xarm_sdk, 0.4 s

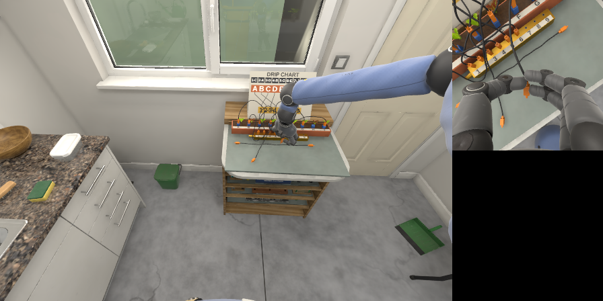R 922 -307 980, 37 -23 -90, -65 -75 -8, 0, tips 0 -13 158, 15 3 159, -15 13 160. Base. Camera 139 -5 1713, 68 2 -73, 2 -100 0
arm.set_servo_cartesian([921.7, -307.1, 979.8, -174.9, -25.3, -43.0])
arm.set_gripper_position(0)
arm.move_thumb(0.0, -13.2, 158.0)
arm.move_index(15.2, 3.3, 159.1)
arm.move_middle(-15.2, 13.2, 160.0)
base.move(0.0, 0.0, 0.0)

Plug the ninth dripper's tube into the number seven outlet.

arm.set_servo_cartesian([966.3, -335.5, 1051.3, -170.5, -46.1, -32.4])
arm.move_thumb(0.0, -4.7, 153.5)
arm.move_index(15.2, -3.8, 155.2)
arm.move_middle(-15.2, 5.1, 156.0)
